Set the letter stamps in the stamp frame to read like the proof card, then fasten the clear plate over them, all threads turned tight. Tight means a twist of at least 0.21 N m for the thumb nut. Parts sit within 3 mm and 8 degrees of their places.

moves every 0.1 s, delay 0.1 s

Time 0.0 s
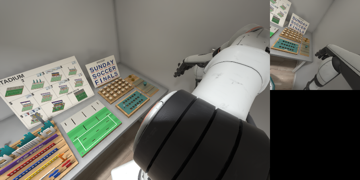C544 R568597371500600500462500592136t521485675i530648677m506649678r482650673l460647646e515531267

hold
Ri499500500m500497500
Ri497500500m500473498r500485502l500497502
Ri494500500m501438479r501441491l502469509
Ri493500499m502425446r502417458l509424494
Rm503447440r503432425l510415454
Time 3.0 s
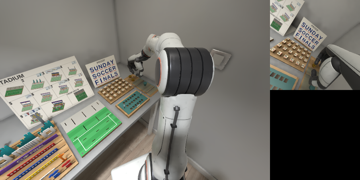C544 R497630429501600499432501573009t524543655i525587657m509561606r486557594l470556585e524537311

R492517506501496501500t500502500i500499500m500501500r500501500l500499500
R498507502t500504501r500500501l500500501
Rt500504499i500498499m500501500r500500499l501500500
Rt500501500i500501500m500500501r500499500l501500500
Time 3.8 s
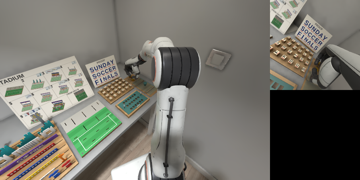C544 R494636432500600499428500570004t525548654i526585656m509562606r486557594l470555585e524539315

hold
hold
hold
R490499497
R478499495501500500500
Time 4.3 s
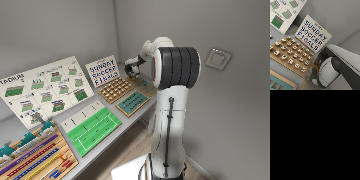C544 R494636432500600499428500570004t525548655i526585656m509562606r486557594l470555585e524539315

R464499492
R454500491
R450505490
R453510491
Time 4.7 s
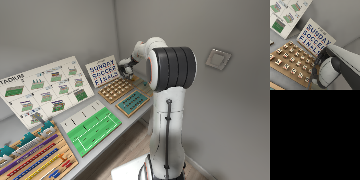C544 R477636429500600500428500570004t525548655i526585656m509562606r486557594l470555585e518538313

R469516493
R485518496
R496512498
hold
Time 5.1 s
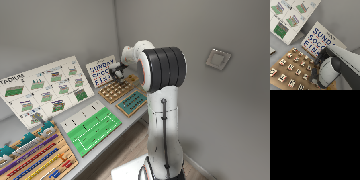C544 R465643427500600500428501570004t525548655i526585656m509562606r486557594l470555585e515539315

hold
hold
R499505498
R497510495
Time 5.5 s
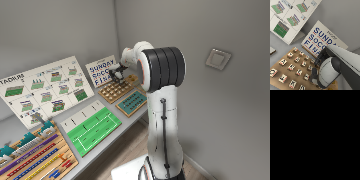C544 R465644427500600500428500570004t525548655i526585656m509562606r486557594l470555585e515539315

R496513495
R498511497
R500508498
R501504499500500500500
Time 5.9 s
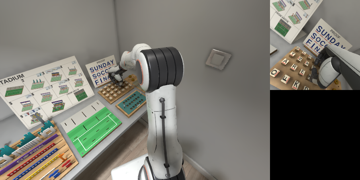C544 R463649426500600500428500570004t525548655i526585656m509562606r486557594l470555585e515540316

hold
hold
Rt500503500i500498501
Rt500505500i500496501
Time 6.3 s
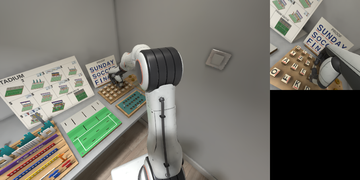C544 R463650425500600500428500570003t525549655i526585656m509562606r486557594l470555585e515540316

Rt500505500i500495500
Rt500500499i500499499
Rt500502498i500497498m500500498r500500498l500500499
Rt501505497i501495497m500499495r500500496l501500496
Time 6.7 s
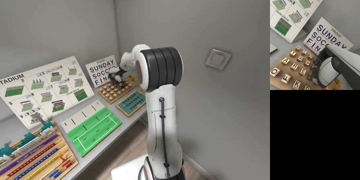C544 R463650426500600500428500570001t524550655i525583657m509562605r486557593l470555584e515540316

Rt501506497i501494497r500500496l501501496
R500498499m500500495r500500496l501501496
R500495499m500500495r500500496l501501496
R501488499m500500496r500501496
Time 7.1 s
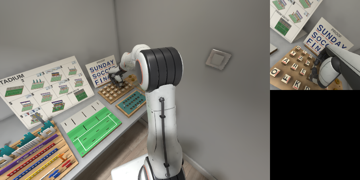C544 R463649425500600500428500570001t525550655i525583657m509562598r486557588l470557579e515540316

R502479498m500500496r500501496l500501497
R506471489m500500496r500501496l500501497
R511467478500501500500m500500496r500501496l500501497
R516473466m500501496r499501496l500501497
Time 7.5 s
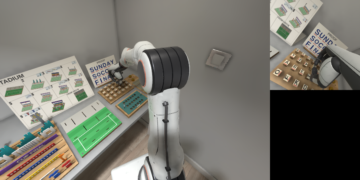C544 R466638421500600500429499570001t525550655i525583657m509561593r486558583l470558575e517536307

R519484459
R521492454499501500500m500502498r499502498l500501498
R522497453
R522500454
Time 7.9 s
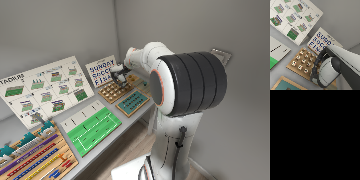C544 R474633402499600501430498571002t525550655i525583657m509564590r486560580l469559572e522531288

R522503454498501499500
R521506455
R519510458
R513514471
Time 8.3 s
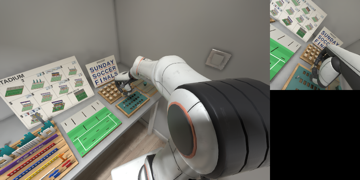C544 R483636384499600501431499572002t525550655i525583657m509564590r485560580l469559572e526530269

R507516484
R503512494
hold
R501500500
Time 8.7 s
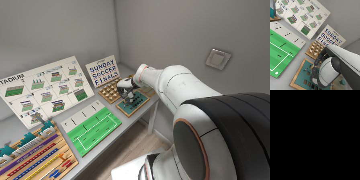C544 R485640380500600500430500572002t525550655i525583657m509564590r485560580l469559572e526530268

R501499500500501500500
hold
hold
R495500504
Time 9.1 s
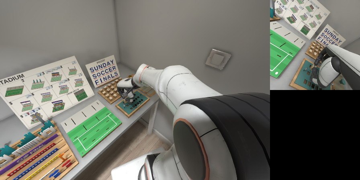C544 R485640380500600500431500572002t525550655i525583657m509564590r485560580l469559572e526530268

R491501509
R492504508
R495506505
R497508503
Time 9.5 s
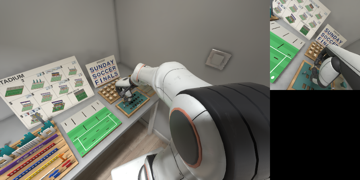C544 R482642383500600500431500572002t525550655i525583657m509564590r485560580l469559572e525530272

R499509502
R500507500500500500500
R500505500
R500504500
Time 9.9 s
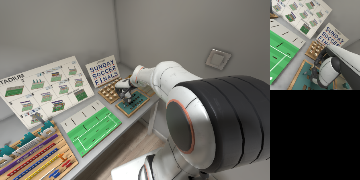C544 R481645383500600499431501572002t525550655i525583657m509564590r485560580l469559572e525530275

R501504499
hold
R500500500
R500499500
hold
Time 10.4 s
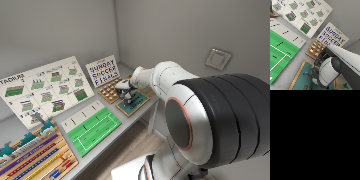C544 R481646383500600500431500572002t525550655i525583657m509564590r485560580l469559572e525530275

hold
R500503500
R500506500
R501505500
R501503501t500505498i501495497r500501499
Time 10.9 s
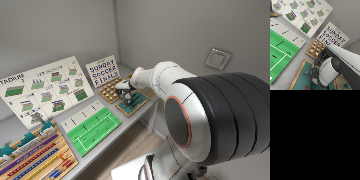C544 R481648383500600500431500572002t525550655i525583657m509564590r485560580l469559572e524530276

Rt500502499i500498499r500501500
Rt500499500i500501500r500499500
Rt500498500i500502500r500499500
hold
